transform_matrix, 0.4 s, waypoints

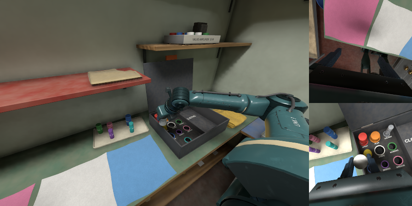R 471 -338 142, 56 -8 -82, -13 -99 0, 38. L 330 269 210, 0 0 -100, 0 -100 0, 110. Base. Head -33 30. Camera 105 -50 496, 73 -47 -50, -55 -84 0
right matrix: 0.815 -0.133 0.564 0.471 -0.107 -0.991 -0.079 -0.338 0.569 0.004 -0.822 0.142; gripper: 0.038
left matrix: 1.000 0.002 0.001 0.330 0.002 -1.000 -0.001 0.269 0.001 0.001 -1.000 0.210; gripper: 0.110
base: 0.000 0.000 0.000
head: -0.577 0.524

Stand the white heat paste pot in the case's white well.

right matrix: 0.815 -0.122 0.567 0.463 -0.100 -0.993 -0.070 -0.405 0.571 0.000 -0.821 0.122; gripper: 0.032
left matrix: 1.000 0.001 0.001 0.331 0.001 -1.000 0.000 0.268 0.001 0.000 -1.000 0.210
head: -0.577 0.526
